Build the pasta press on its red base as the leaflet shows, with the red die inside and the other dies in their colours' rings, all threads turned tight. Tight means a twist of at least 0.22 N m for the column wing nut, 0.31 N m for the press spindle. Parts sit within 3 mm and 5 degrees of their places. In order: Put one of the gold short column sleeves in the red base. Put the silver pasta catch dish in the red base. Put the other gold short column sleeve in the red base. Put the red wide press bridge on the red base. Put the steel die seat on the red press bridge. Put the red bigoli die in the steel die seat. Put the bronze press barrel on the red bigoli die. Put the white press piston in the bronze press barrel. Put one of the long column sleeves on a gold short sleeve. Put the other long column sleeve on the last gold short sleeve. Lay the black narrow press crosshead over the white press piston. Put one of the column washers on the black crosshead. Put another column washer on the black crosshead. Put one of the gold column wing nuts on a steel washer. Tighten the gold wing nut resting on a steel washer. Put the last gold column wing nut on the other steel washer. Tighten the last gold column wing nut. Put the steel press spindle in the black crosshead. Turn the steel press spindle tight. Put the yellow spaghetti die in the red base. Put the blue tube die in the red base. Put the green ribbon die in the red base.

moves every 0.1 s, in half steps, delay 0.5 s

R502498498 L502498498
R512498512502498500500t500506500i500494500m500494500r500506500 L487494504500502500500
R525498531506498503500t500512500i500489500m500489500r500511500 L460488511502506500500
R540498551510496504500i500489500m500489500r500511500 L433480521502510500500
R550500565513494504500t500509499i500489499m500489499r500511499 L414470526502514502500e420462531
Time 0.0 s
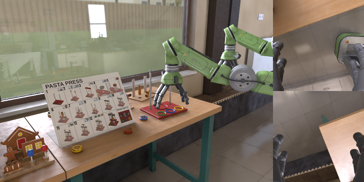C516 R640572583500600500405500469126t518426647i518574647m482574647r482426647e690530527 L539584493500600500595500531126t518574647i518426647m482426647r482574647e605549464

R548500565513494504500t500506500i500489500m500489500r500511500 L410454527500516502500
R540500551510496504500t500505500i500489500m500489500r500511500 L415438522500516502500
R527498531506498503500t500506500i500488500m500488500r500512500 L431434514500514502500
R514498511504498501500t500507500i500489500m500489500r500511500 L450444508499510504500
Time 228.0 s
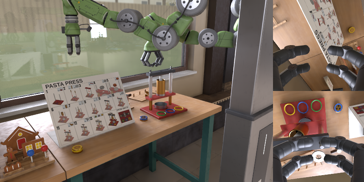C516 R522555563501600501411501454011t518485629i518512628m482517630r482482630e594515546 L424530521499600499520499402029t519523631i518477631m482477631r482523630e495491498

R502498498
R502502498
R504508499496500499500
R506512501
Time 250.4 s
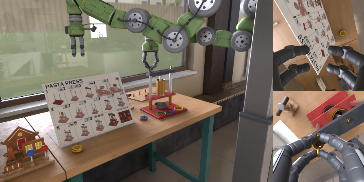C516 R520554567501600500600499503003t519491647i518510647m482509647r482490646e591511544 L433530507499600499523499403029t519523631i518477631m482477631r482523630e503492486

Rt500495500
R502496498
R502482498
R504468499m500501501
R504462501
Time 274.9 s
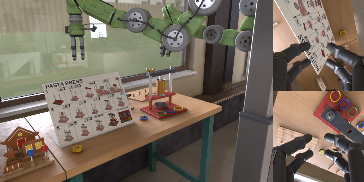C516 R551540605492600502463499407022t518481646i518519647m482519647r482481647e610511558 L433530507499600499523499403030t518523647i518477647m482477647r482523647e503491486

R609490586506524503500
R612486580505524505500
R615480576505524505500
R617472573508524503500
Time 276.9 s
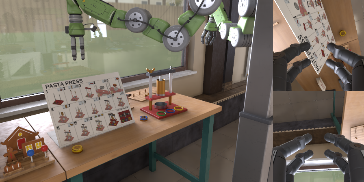C516 R633529666487597520417500445022t518481646i518519647m482519647r482481647e641507587 L433530507499600499523499403030t518523647i518477647m482477647r482523647e503491486

B525510500
B533513500
B539516500
B545518500
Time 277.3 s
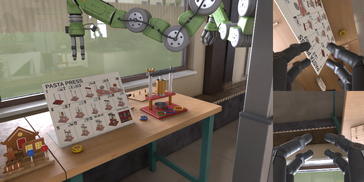C516 R632529666487597520416500446022t518481646i518519647m482519647r482481647e640507587 L433529507499600499523499403030t518523647i518477647m482477647r482523647e502492486

B549520499
B551521499
B552521500
B552521500
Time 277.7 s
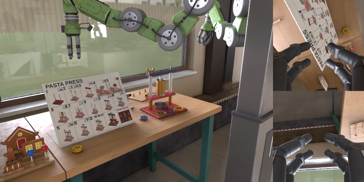C516 R623529672487597521416500446022t518481646i518519647m482519647r482481647e629507594 L423529513499600499523499403030t518523647i518477647m482477647r482523647e490492493

B550520500
B546518499
B541516500
B535514500
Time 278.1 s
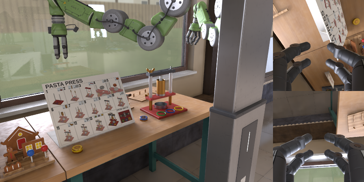C516 R603529683487597520416500446022t518481646i518519647m482519647r482481647e609507605 L403530525499600498522499403030t518523647i518477647m482477647r482523647e471492504

B528512500
B520508500
B511504500
hold
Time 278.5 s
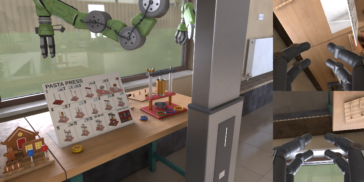C516 R584529694488597520416501446022t518481646i518519647m482519647r482481647e592507615 L384530536499600498522499403030t518523647i518477647m482477647r482523647e453491515

hold
hold
hold
hold
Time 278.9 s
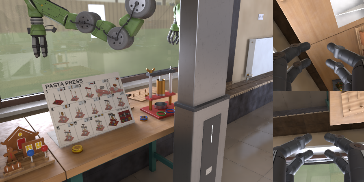C516 R574529699488597520416501446022t518481646i518519647m482519647r482481647e583507620 L374530541499600498522499403030t518523647i518477647m482477647r482523647e445491519

hold
hold
hold
hold
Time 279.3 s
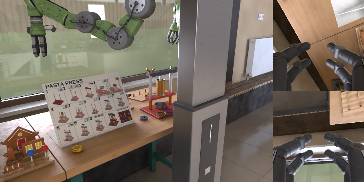C516 R576529699487597521416500446022t518481646i518519647m482519647r482481647e583507620 L375529541499600499522499403030t518523647i518477647m482477647r482523647e445491519

hold
L524510512500496500500
L546526530500492500500
L571544547500490500500
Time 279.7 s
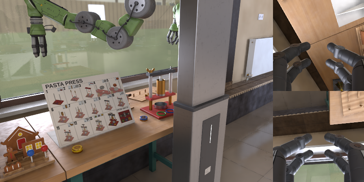C516 R574529700487597520416500446022t518481646i518519647m482519647r482481647e583507620 L374530542499600498522499403030t518523647i518477647m482477647r482523647e445491520

L588552558500486500500
L599560564500484500500
Re500498502 L602560566502484498500e571550514
L602560566502484498500
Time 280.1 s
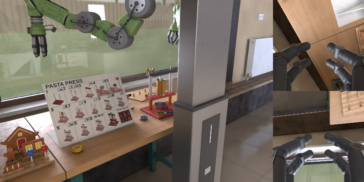C516 R575529699487597521416500446022t518481646i518519647m482519647r482481647e583507620 L377531543499600498524499403030t518523647i518477647m482477647r482523647e449494520

L600560566500484498500
L600556566500484498500
L602556566500484498500
L604554569500482498500
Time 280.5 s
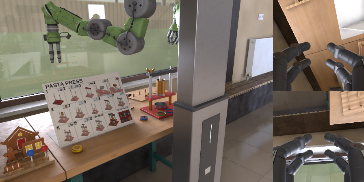C516 R575529700487597520416500446022t518481646i518519647m482519647r482481647e583507620 L395542555498600498534499406030t518523647i518477647m482477647r482523647e464504523

L604552567502484498500
L602550566502484500500
L602550566502484500500
L604552567502484498500
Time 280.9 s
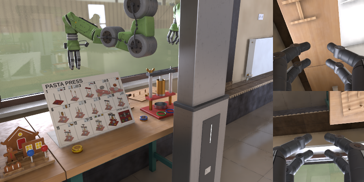C516 R575529700487597520416500446022t518481646i518519647m482519647r482481647e583507620 L416554569499600498544499410030t518523647i518477647m482477647r482523647e477511524

L604552567502484498500
L604550567502484498500
L604548567502484498500
L604548567502484498500
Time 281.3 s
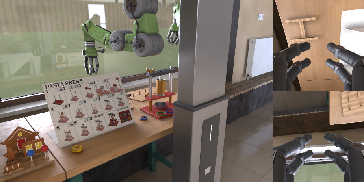C516 R575529700487597520416500446022t518481646i518519647m482519647r482481647e583507620 L437565583498600498555500416030t518523647i518477647m482477647r482523647e487515525

L602548566502484498500
L604548567502484498500
L604548567502484498500
L604548567502484500500
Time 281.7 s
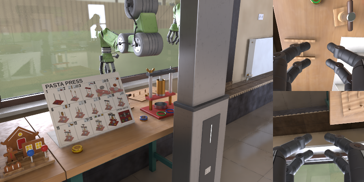C516 R575529700487597520416500446022t518481646i518519647m482519647r482481647e583507620 L459576597499600499564500423030t518523647i518477647m482477647r482523647e493518529

L604548567502484500500
L604546567502484498500
L603546564502484498500
L595546559504484499500
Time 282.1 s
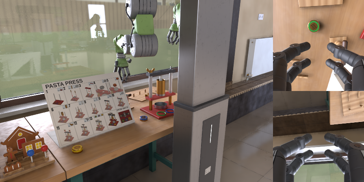C516 R575529700487597520416500446022t518481646i518519647m482519647r482481647e583507620 L480586612499600498572500431030t518523647i518477647m482477647r482523647e498519538

L583544551504486499500
L561538537502490498500
L537530523502494498500
L515518509
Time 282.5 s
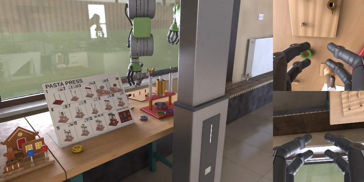C516 R575529700487597521416500446022t518481646i518519647m482519647r482481647e583507620 L502596625499600498580500440031t518523647i518477647m482477647r482523647e506519552

hold
L498498498502500500500
hold
hold
